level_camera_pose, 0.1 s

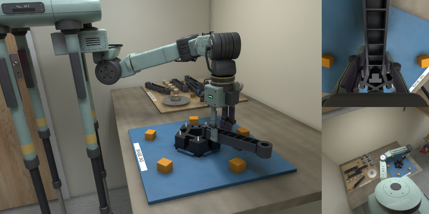R 155 320 617, 0 100 0, -85 0 -53, 36. Base. Camera 419, -2 35 94, 100 6 0
R539580404500600500415500447036 B500500500

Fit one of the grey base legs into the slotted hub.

R539582404500600500415500447000
